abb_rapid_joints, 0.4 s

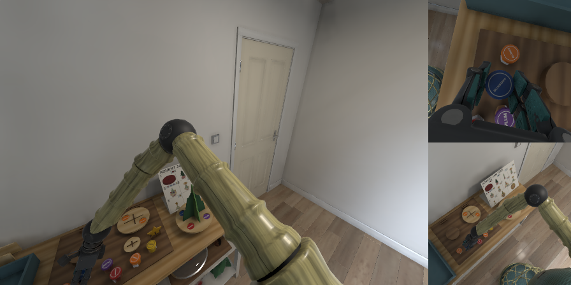R joints 112 -6 41 95 -39 -15 147, 656 281 108, 0 47 -88, 100 1 0, 41. Torso joints 805. Camera 132 -44 828, 81 -43 -40, -47 -88 0
MoveAbsJ [112.2,-5.9,41.4,95.2,-39.3,-14.9,147.0], vmax, fine, tool0;
g_MoveTo 41.5;
Set_torso [804.5];

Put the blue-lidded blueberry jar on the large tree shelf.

MoveAbsJ [110.9,-1.4,44.1,95.7,-42.6,-19.1,143.4], vmax, fine, tool0;
g_MoveTo 30.9;
